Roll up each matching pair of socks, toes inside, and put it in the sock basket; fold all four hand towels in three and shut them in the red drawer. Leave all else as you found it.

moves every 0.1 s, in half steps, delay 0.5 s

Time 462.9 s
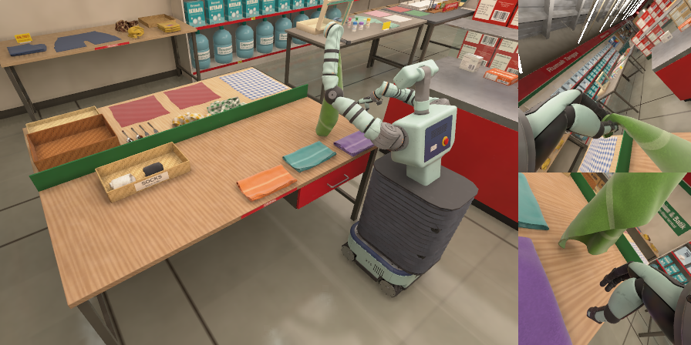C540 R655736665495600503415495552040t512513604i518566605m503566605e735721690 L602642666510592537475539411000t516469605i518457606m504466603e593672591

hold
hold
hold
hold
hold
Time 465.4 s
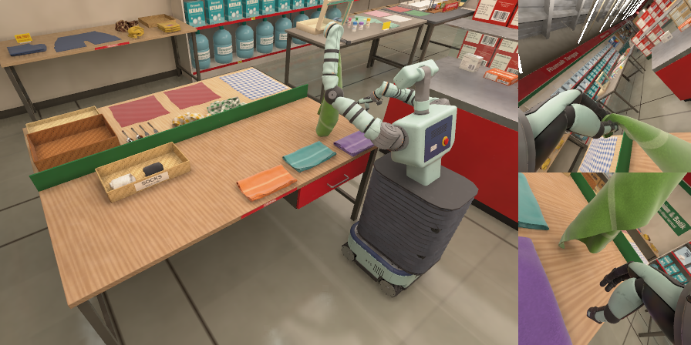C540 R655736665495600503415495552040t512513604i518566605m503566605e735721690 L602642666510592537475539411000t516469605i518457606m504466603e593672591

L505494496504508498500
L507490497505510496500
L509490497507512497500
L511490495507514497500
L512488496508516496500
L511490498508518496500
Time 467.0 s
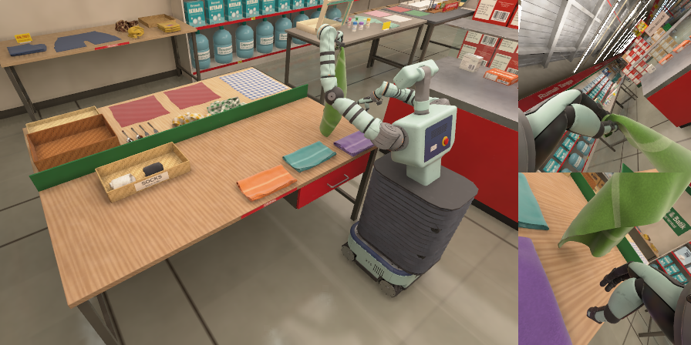C540 R655736665495600503415495552040t512513604i518566605m503566605e735721690 L607638666529585544455553428000t517469605i518457606m504466603e594674594

L512498501504518498500
L512498501504518498500
L511498502502518497500
L509498501502516497500
L512500501504514498500
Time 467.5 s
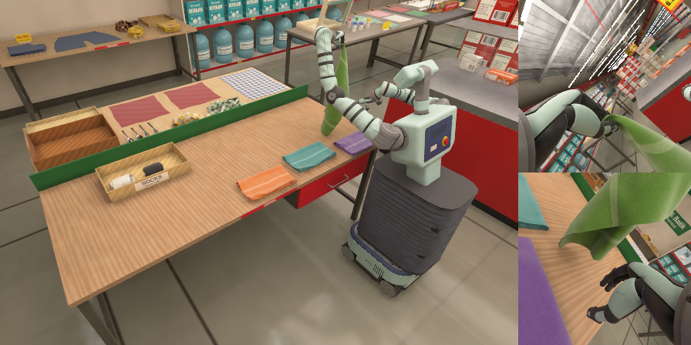C540 R655736665495600503415495552040t512513604i518566605m503566605e735721690 L610638667540580544446559440000t517468605i518457606m504467603e596675597

L510500500504512498500
L506500499501508498500
hold
hold
L503498495
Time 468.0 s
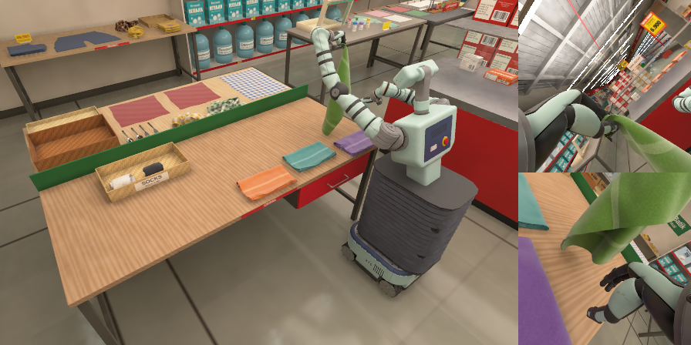C540 R655736666495600503415495552040t512513604i518566605m503566605e735721690 L612638668550578538439563452000t517468605i518457606m504467603e601671600

hold
hold
hold
hold
L504500493
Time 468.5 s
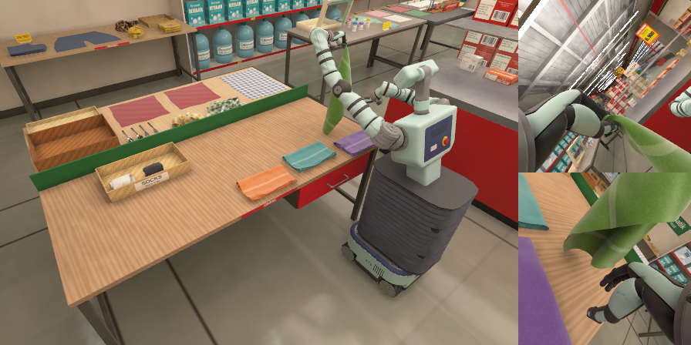C540 R655736665495600503415495552040t512513604i518566605m503566605e735721690 L614638669553577536437564457000t517468605i518457606m504467603e604668600

hold
L502498494
hold
hold
hold
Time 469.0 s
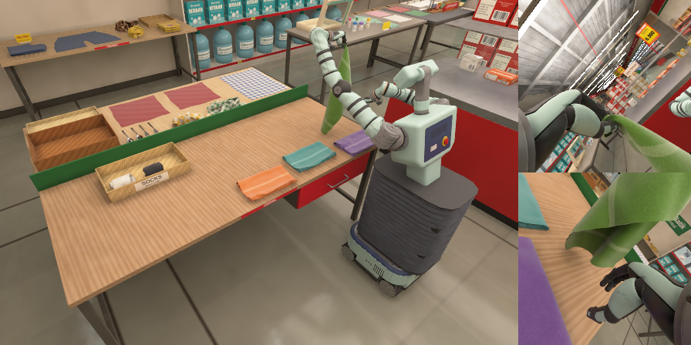C540 R655736666495600503415495552040t512513604i518566605m503566605e735721690 L614638669553577536437564457000t517468605i518457606m504467603e604668600

hold
hold
hold
hold
hold
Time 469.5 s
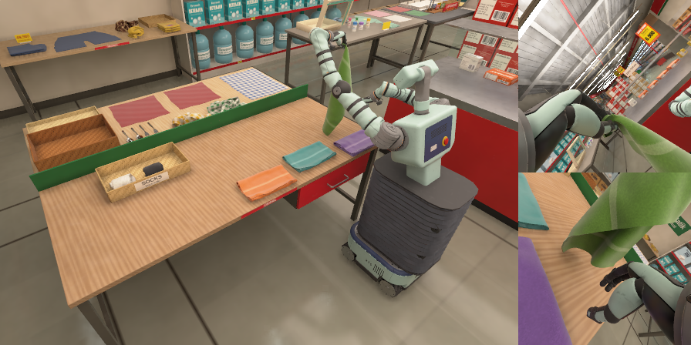C540 R655736665495600503415495552040t512513604i518566605m503566605e735721690 L614638668553577536437564457000t517468605i518457606m504467603e603669600

hold
hold
hold
hold
hold
